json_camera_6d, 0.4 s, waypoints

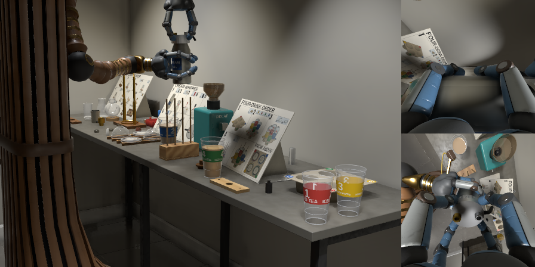R -84 -407 2442, 4 98 17, 79 7 -61, 71, tips 0 -46 178, 45 1 178, 0 44 177, -46 0 178. L -30 -291 2453, 98 3 -21, 14 -83 54, 39, tips 0 32 174, 25 2 173, -3 -26 173, -25 -2 172. Base. Camera 604, 1 -98 -19
{"right": {"position": [-0.084, -0.407, 2.442], "rotation": [0.614, -0.158, 0.773, 0.788, 0.072, -0.612], "gripper": 0.071, "thumb": [0.000, -0.046, 0.178], "index": [0.045, 0.001, 0.178], "middle": [0.000, 0.044, 0.177], "ring": [-0.046, 0.000, 0.178]}, "left": {"position": [-0.030, -0.291, 2.453], "rotation": [0.161, 0.559, 0.813, 0.138, -0.829, 0.542], "gripper": 0.039, "thumb": [0.000, 0.032, 0.174], "index": [0.025, 0.002, 0.173], "middle": [-0.003, -0.026, 0.173], "ring": [-0.025, -0.002, 0.172]}, "base": [0.000, 0.000, 0.000]}

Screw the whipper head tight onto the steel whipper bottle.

{"right": {"position": [-0.086, -0.413, 2.442], "rotation": [0.606, -0.151, 0.781, 0.796, 0.117, -0.594], "gripper": 0.075, "thumb": [0.000, -0.049, 0.178], "index": [0.047, 0.001, 0.178], "middle": [0.000, 0.047, 0.178], "ring": [-0.048, 0.000, 0.178]}, "left": {"position": [-0.029, -0.292, 2.452], "rotation": [0.160, 0.565, 0.810, 0.141, -0.825, 0.547], "gripper": 0.024, "thumb": [-0.001, 0.007, 0.161], "index": [0.008, -0.016, 0.165], "middle": [0.017, -0.008, 0.164], "ring": [-0.010, 0.018, 0.165]}, "base": [0.000, 0.000, 0.000]}
